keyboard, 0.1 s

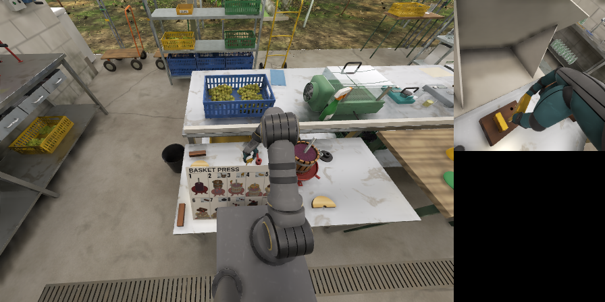R 118 664 415, 9 98 -18, -90 0 -44, 19, tips 12 18 104, 13 61 105, 5 37 53. Base. Camera 807, 0 82 58, 100 0 0

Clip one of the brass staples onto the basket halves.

> d12 r9 w1 e7 x15
